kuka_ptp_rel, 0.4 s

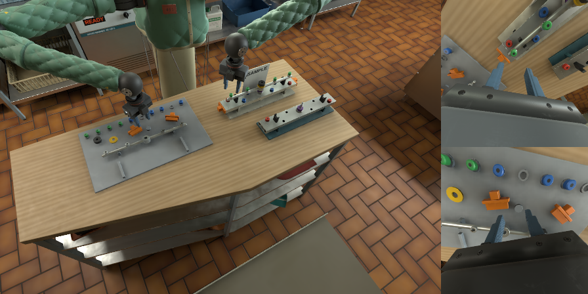R joints 102 64 -113 127 87 -77 31, 600 -296 74, 0 1 -100, -52 85 1, 44. L joints 111 41 -111 124 99 -76 35, 619 106 171, 0 0 -100, 69 72 0, 44. Torso joints 629. Base. Camera 1357 -246 938, -50 22 -84, 34 94 5

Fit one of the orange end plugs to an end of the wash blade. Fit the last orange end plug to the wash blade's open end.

R: PTP_REL {A1 0.11, A2 6.11, A3 -0.83, A4 0.75, A5 -1.54, A6 -0.31, A7 1.00}
L: PTP_REL {A1 -3.29, A2 -9.70, A3 0.26, A4 -1.29, A5 -2.25, A6 3.42, A7 15.58}
SET_torso({t1 3.5})
SET_base({forward 0.2, left 0.2, turn_left 0.05})
